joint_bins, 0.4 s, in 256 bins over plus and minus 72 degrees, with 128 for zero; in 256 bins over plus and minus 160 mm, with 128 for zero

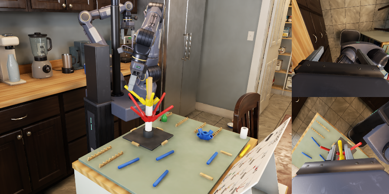R joints 89 -13 -50 105 -12 67 -99, -221 -386 272, -23 17 -96, 58 81 1, 26. L joints -33 -18 -7 99 -21 107 22, 249 251 407, 0 0 -100, 0 -100 0, 110. Torso joints 585. Base. Camera -842 -1180 580, 63 70 -33, 75 -66 2

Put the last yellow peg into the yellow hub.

129 125 132 123 126 136 131 60 128 128 128 128 128 128 128 255 128 128 128 128
